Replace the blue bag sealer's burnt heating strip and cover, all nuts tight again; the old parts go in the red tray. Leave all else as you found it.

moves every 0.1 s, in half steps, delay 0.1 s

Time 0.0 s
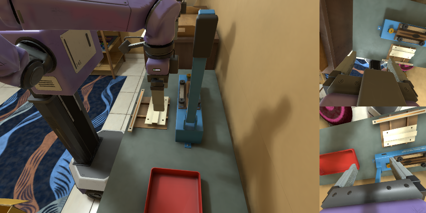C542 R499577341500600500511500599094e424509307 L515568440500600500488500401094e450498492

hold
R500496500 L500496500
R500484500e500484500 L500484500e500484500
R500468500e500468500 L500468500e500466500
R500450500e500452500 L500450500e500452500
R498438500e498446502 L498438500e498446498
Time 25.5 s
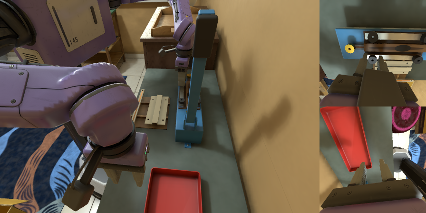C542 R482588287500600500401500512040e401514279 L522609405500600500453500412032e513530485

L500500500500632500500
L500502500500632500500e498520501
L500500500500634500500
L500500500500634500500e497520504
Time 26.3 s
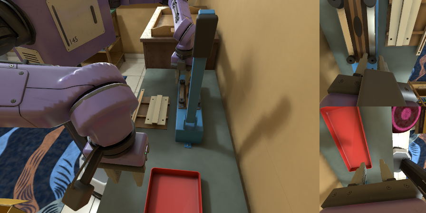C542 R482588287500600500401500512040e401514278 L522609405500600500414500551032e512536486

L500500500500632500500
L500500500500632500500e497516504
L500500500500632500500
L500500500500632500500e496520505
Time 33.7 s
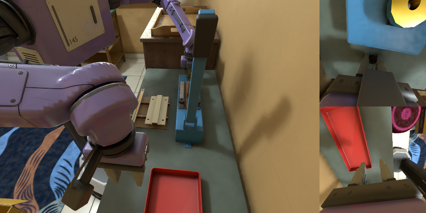C542 R482588287500600500401500512040e401514278 L536631443500600500401500511023e499538509

hold
L502502499
hold
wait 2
L501502502500500500511
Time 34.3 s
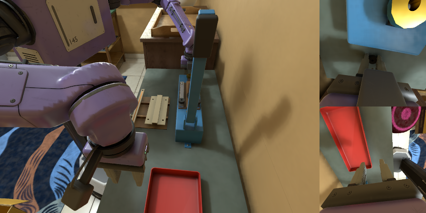C542 R482588287500600500401500512040e401514278 L536631443500600500401500511023e500538509

hold
hold
L500498500
L500486500
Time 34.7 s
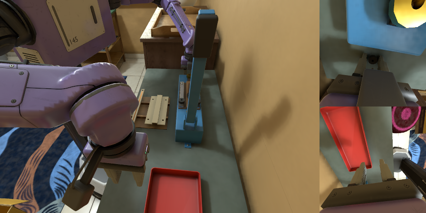C542 R482588287500600500401500512040e401514278 L536631443500600500401500512034e500538509

L499460498
L499432498500512500500
L498410497500544500500
L499402494500578500500
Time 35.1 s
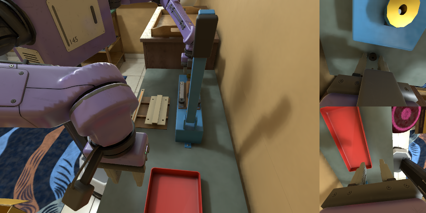C542 R482588287500600500401500512040e401514278 L536623443500600500401500516034e498534511

L499404487500604500500
L499416478500618500500e498486501
L500432463501626502500e513496486
L501450449501628502500
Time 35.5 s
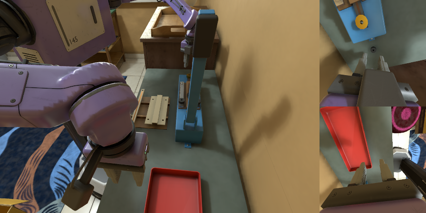C542 R482588287500600500401500512040e401514278 L536607441501600500429501570034e497531512

L505470431500628500500
L507484418500628500500
L506494409500628500500
L506498405500628500500e547512425
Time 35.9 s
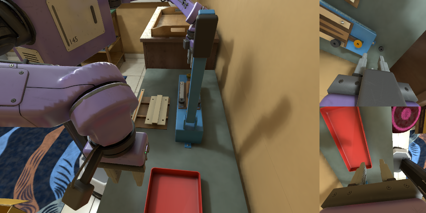C542 R482588287500600500401500512040e401514278 L536602428500600500500500600034e505531502

L506500405500628500500e544518423
L505500407497626499500e535524428
L503504416497618499500
L503510432497598499500
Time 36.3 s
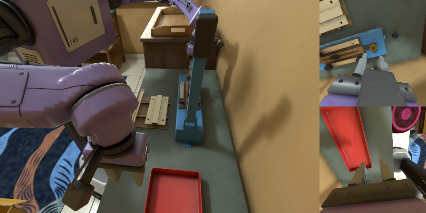C542 R482588287500600500401500512040e401514278 L537602412500600500570500572034e512534489

L502522451500566500500
L502532471500536500500
L501538486
L500536496
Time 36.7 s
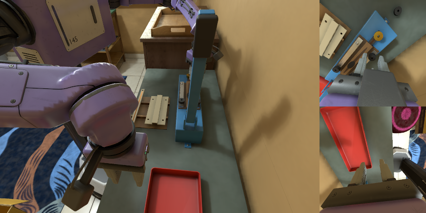C542 R482588287500600500401500512040e401514278 L538606403500600501592500540034e514537482

L500522500
hold
hold
hold
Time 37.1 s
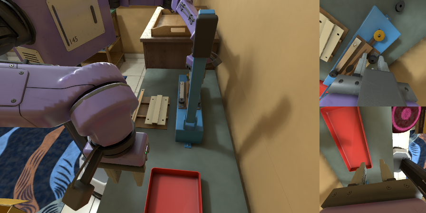C542 R482588287500600500401500512040e401514278 L538609403500600500592500539034e514538482

L500500500500500500465
hold
hold
hold
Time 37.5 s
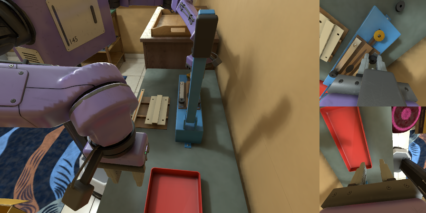C542 R482588287500600500401500512040e401514278 L537609403500600500592500539024e514538482

L500500500500484500500e497508504
L500500500500442500500
L500500500500402500500
L500500500500376500500e503482498
L500500500500370500500
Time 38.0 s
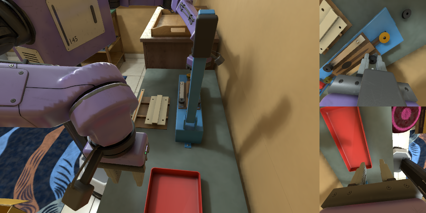C542 R482588287500600500401500512040e401514278 L537609403500600500571500570024e514537481

L500500500500368500500e502486499
L500500500500368500500
L501500502500368500500e503484496
L501500502502366499500
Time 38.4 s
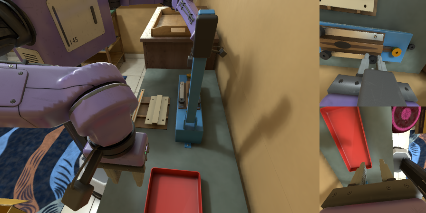C542 R482588287500600500401500512040e401514278 L537609403500600500499500600024e514534481

L501500502502366499500e501486497
L501500502502368499500
L501500502502368499500
L501500502500368500500e504482495
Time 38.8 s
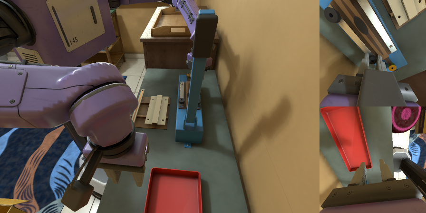C542 R482588287500600500401500512040e401513278 L537609403500600499427500568024e514531480

L499500503501368502500
L499500503501368502500e502484495
L499500503501368502500
L499500503501366502500e501478490
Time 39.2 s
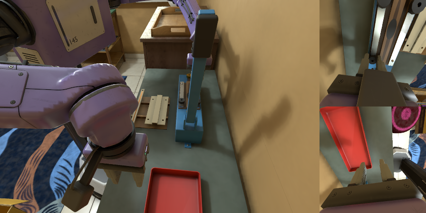C542 R482588287500600500401500512040e401513278 L538609403500600500400500494024e515527479

L499500503501366502500
L499500503501368502500e501482493
L499500503501368502500
L499500503500368500500e500476491
